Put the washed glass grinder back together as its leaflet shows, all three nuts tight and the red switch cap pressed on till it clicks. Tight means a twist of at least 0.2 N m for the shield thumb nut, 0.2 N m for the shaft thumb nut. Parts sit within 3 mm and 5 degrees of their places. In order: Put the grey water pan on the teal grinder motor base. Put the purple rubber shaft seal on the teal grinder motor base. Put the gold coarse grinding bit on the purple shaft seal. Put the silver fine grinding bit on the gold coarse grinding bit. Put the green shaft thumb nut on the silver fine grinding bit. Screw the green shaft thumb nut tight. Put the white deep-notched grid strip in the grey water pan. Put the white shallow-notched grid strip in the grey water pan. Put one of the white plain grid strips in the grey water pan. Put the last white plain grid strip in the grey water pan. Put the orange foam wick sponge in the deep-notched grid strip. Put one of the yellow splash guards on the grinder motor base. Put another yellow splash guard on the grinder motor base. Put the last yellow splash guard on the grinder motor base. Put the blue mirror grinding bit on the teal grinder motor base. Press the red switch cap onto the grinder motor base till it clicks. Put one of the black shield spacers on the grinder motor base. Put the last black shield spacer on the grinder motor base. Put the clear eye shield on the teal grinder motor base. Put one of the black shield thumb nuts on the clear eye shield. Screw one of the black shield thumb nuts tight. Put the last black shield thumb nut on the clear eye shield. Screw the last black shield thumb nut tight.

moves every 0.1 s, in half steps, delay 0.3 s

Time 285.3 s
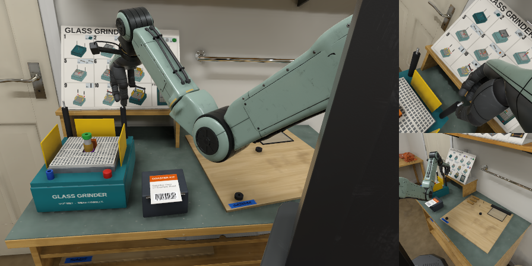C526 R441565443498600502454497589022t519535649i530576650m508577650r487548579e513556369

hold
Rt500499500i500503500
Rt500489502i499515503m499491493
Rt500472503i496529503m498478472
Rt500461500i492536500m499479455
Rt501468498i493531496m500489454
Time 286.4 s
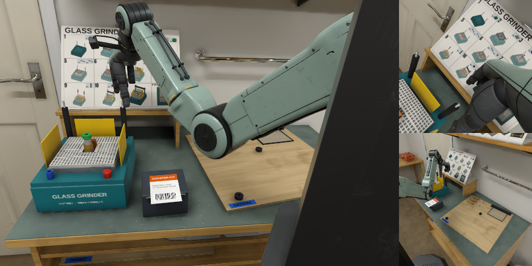C526 R441563443498600502455497589078t520490649i522622650m507553594r487548579e513555369

R518482498t500508501i500491501
R540478495500502500500t500511501i500490501
R566486495t500511500i500491500
R591498493499502498500t500511500i500491500
R612508491497504499500t500511500i500490500
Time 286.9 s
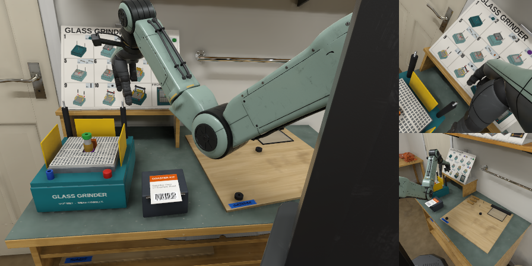C526 R444561443498600502455497589072t520493649i520617650m508553590r487548579e514556370

R620512490497504499500t500509499i500489496
R623516490t500510494i500489490
R624518495498502497500t501511485i501490485
R623520500498504497500t502511483i502491485
R623522508496504498500t502508486i502491490
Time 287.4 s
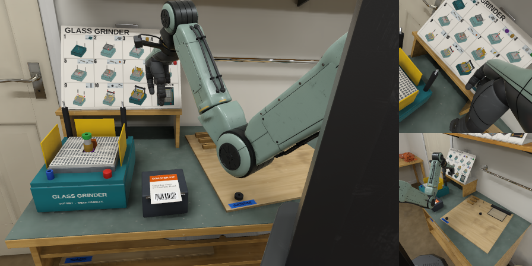C526 R475562440497600502457497590044t520512647i520598646m508553590r487548579e531568367

R623522515t501507493i501496496
R621520523499504498500t500507497i500497499
R617520533499504498500t500502499i500497500
R614522542498504497500
R611522551498504497500t500501500
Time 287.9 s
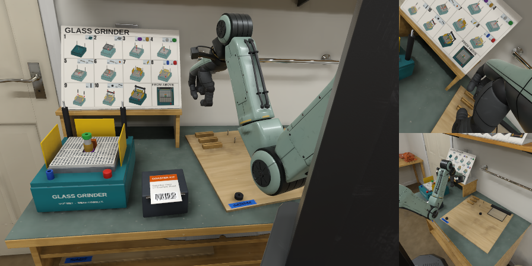C526 R509568443498600501460498592024t522526629i522587630m508553590r487548579e549575364

R605522560499504498500t500501500
R600522568499504498500t500503500i500497499m500500498r500500498
R593520575499506498500t500501500i500499500m499500500r500500501
R588520583i500501500r500500501
R581520590502504499500i500501500m500500501
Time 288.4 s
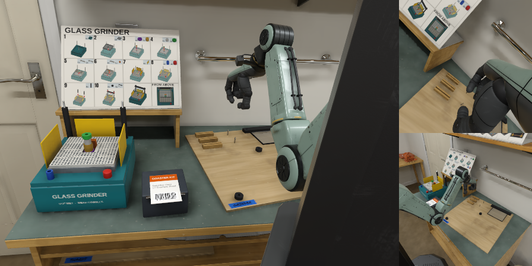C526 R539574459499600499463501593020t522528629i523583630m508553589r487548579e563574370

R575520595502504499500i500501500
R567518597502504499500
R560516597503504498500
R552514593503504498500
R545514586
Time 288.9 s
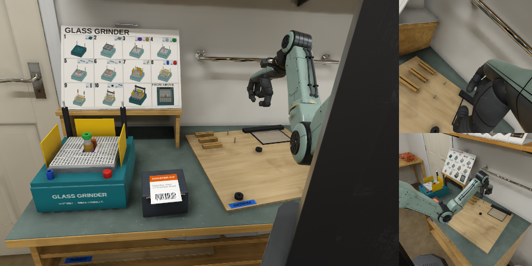C526 R562580484499600497466502594020t522529629i523583630m508553590r487548580e572564384

R540512582503504498500
R537510574
R533510567
R528510561503502501500
R524508551502504499500
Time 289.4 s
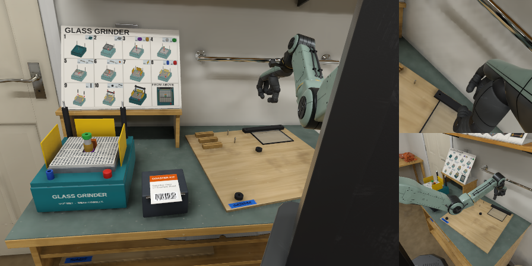C526 R575584507500600497469503595020t522529629i523584630m508553590r487549580e578548400

R517506539
R506504520
hold
R496498501
hold
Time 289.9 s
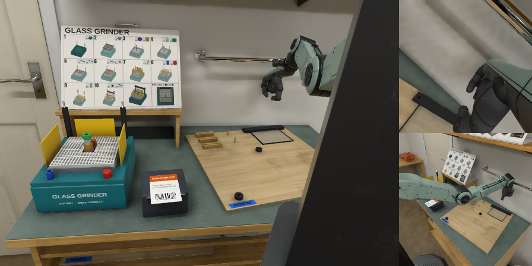C526 R581586519500600497471503596020t522529629i523584630m508553590r487549580e582533409

hold
hold
R500506500
R500518500e500518500
R500532500e500538500
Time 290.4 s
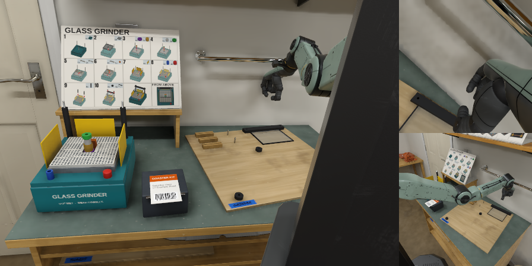C526 R581586519500600498471502596020t522529629i523584630m508553590r487549580e581534408

R500544500e499548498
R498552501e499546498
R500556500e499544498
R500546500e501544497
R500540500e502544499
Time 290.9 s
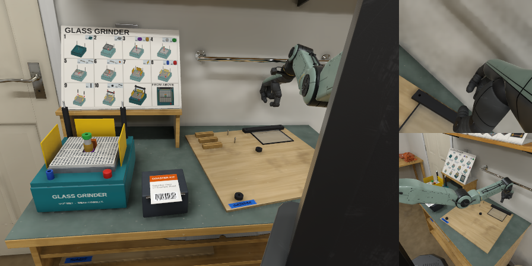C526 R581596519500600498471502596020t522529629i523584630m508553590r487549580e581543408

R500540500e499544498
R500532500e500544500
R500516500e499528498
hold
hold
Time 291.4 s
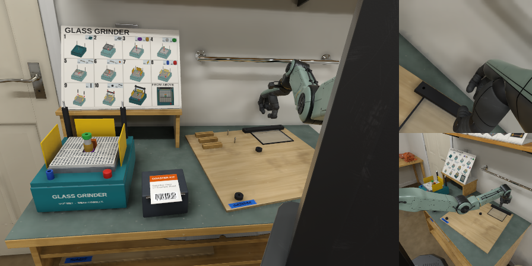C526 R580608519500600498471502596020t522529629i523584630m508553590r487548580e581555408

hold
hold
R499516498t500498500i500502500
R499530498
R501538497
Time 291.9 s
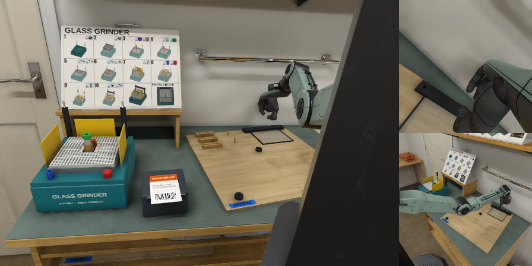C526 R580608519500600498471502596020t522529629i523584630m508553590r487548580e581556408

R500540500503500501500
R499542498
R501540497
R500534500
R501526502t500502500i500498500
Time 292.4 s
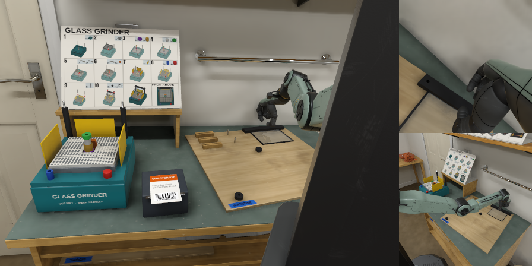C526 R580617519500600498471502596023t522527629i523585630m508553590r487548580e581557408

R500512500t500505500i500495500
R500504500
Ri500495500
Rt500502500i500495500
Ri501495500
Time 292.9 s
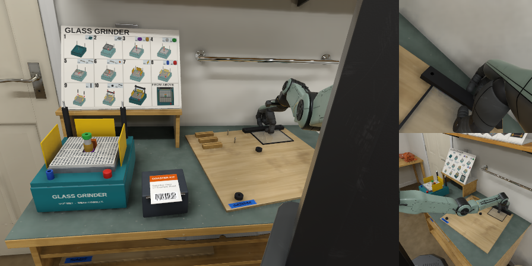C526 R580624519500600499471501596017t522531628i523582630m508553590r487548580e581557408

Rt500502500i500501500
Rt500503500i500501500
Rt500499500i500499500
Rt501503499i501493498m500500498r500500498
Rt501508497i502489496m500499496r500500496
Rt501513495i502487494
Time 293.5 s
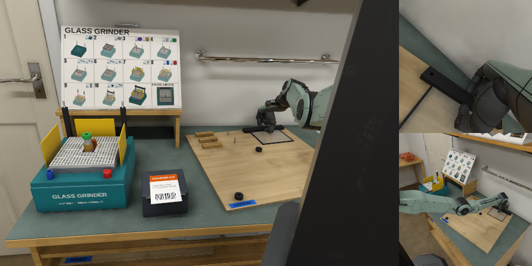C526 R580624519500600499471501596013t522533628i523579631m508553590r487548580e581557408

Rt501512496m500500496r500500496
R499498498t501513495i502487494m500500496r500500497
R494484494m500500496r500500497
R487468487t501512495m500500496r500500497
R475462476m500500496r500501497
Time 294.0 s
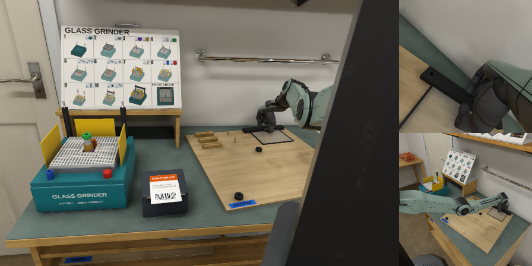C526 R580624519500600499471501596010t522535628i523577630m508552585r487549576e581557408

R462462465
R455464460497502499500m500500497r500501497
R449464455497504499500
R442464449m500501498r500501498
R438460443498502501500
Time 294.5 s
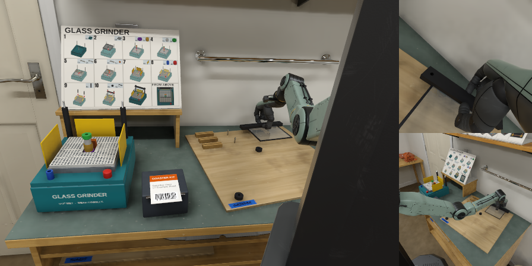C526 R575617514500600499471501596010t522535628i523577631m508552579r487549571e578567402

R426458436m500502499r500502499
R418456430497502499500
R414454428497502499500
R409454428498502501500
R406454430497504499500
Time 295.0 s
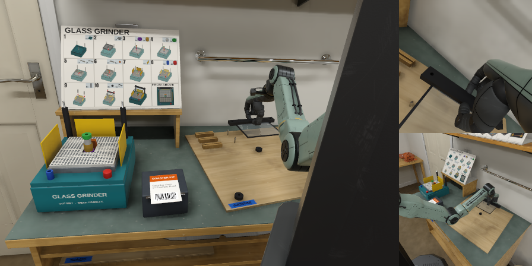C526 R556605497500600500474500596011t522535628i523577631m508554576r487551568e567582389

R404454434
R403452437496502501500
R401452441
R399452445498502501500
R398452448498504501500
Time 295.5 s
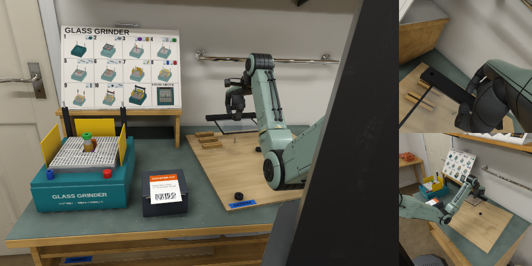C526 R531592477501600500477500597011t522535628i523577631m508554576r487552568e554587382

R396452449497504499500
R394452453
R392450456498502501500
R391452459498502501500
R391452462500502500500
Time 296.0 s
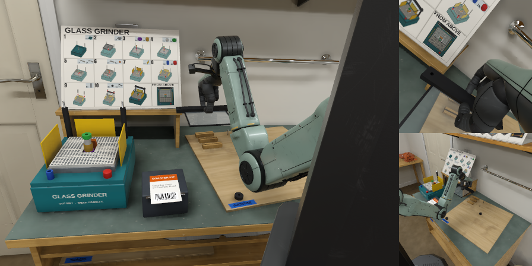C526 R506581463500600499480501598011t522535628i523577631m508554576r487552568e541585381

R391452466500502500500
R391454469498502501500
R390454472498504501500
R388452476
R386454477500502500500
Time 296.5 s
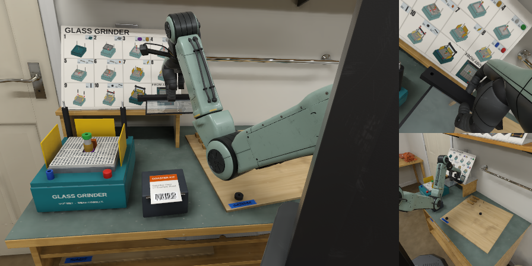C526 R472566451500600499482501598011t522535628i523577631m508554576r487552568e516572379

R386460480501502502500
R384472481501502502500
R384490481501504502500
R400516482
R430548489
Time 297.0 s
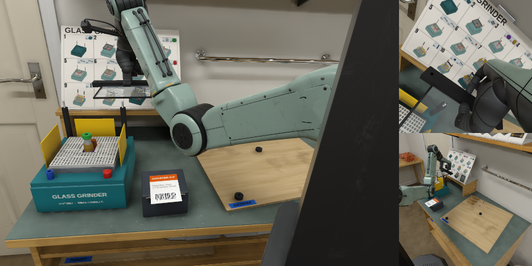C526 R440555444500600498485502599011t522535628i523577631m508554576r487552568e496554376

R463564495
R487558499
R498540501
hold
R503502501
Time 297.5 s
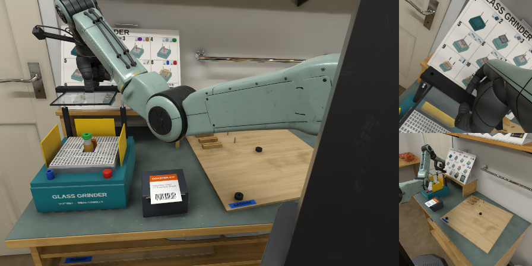C526 R420565441501600498487502599011t523535628i523577631m508554576r487552568e491550371

hold
R502500499500502500500
hold
hold
R500498500500498500500
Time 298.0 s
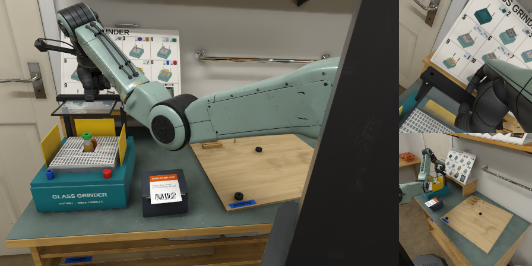C526 R420568441500600498487502599011t523535628i523577631m508554576r487552568e491552371

hold
R502502499501498502500
R502506499
R500506500
hold
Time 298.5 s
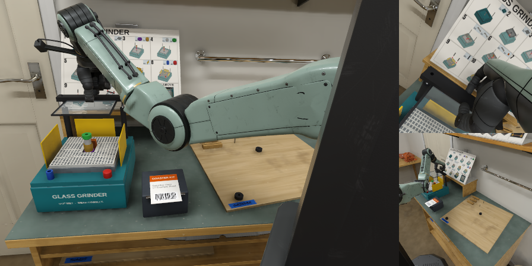C526 R420568441500600499487501599011t523535628i523577631m508554576r487552568e492553370

hold
R503500501
R502500499
R501500497
hold
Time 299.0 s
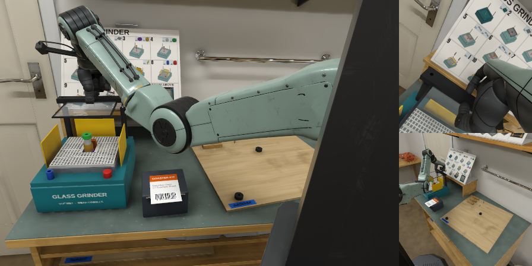C526 R420569441499600499486501599011t522535628i523577631m508554576r487552568e492554370

R499500498
R498498501
R498498501499502498500
R499498503
R501500502500498500500
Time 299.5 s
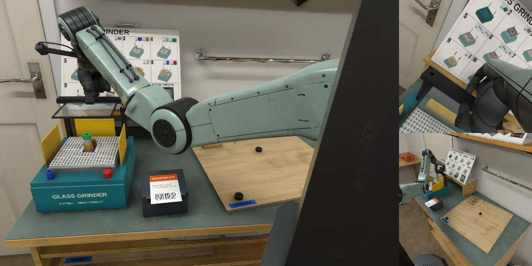C526 R420570441499600499486501599011t522535628i523577631m508554576r487552568e492554370

R503500501
hold
R501498497
hold
R500500500
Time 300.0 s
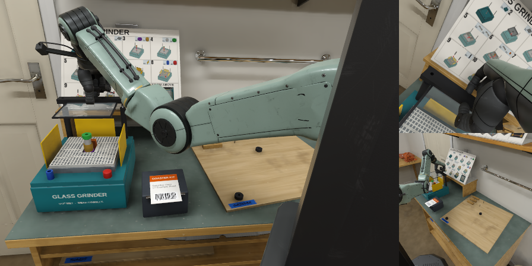C526 R420570441500600499486501599011t523535628i523577631m508554576r487552568e492554370

hold
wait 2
R500500500
R500504500
R500508500
R500510500
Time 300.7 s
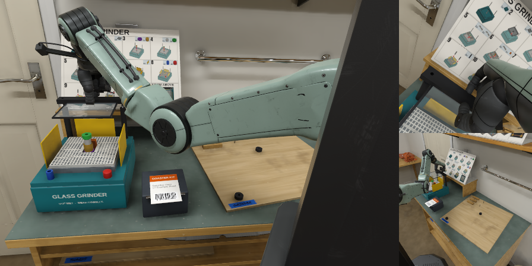C526 R420570441500600499486501599011t523535628i523577631m508554576r487552568e492554370

R500508500
R500508500
R500508500
R500508500
R500504500
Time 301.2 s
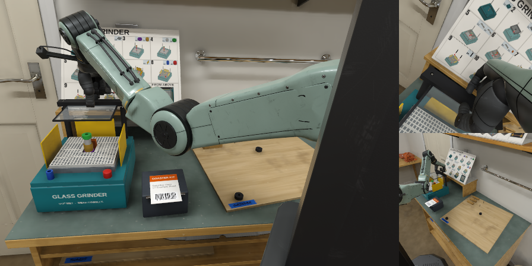C526 R420573441500600499486501599011t523535628i523577631m508554576r487552568e492555370

hold
hold
R500500500t500506498i501493497
Rt500499500i500499500
Ri500501500
hold
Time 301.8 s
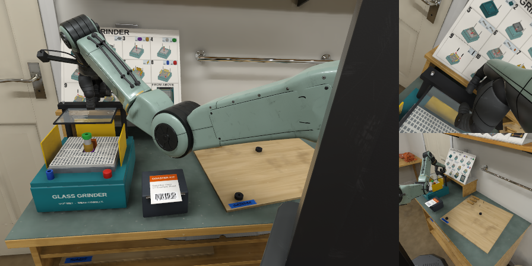C526 R420574441500600499486501599011t523535628i523577631m508554576r487552568e493556369

Rt500499500i500501500
Ri500501500
Rt500495500i499506499m500500501r500500501
Rt500492501i499507499m500499506r500498505
Rt500493500m500500507r500497508
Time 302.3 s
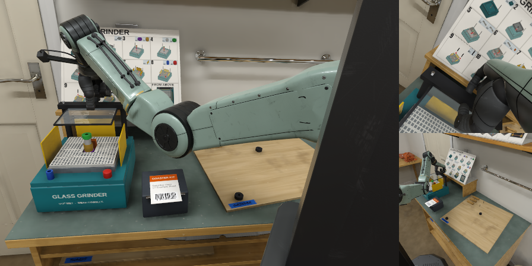C526 R420574441500600499486501599014t522533629i523578631m508554576r487552568e493556370

Rt500498499i500502500m500500507r500497508
R502490499t500502499m500500506r500499506
R502472499m500499506r500500504
R502450499
R504430499
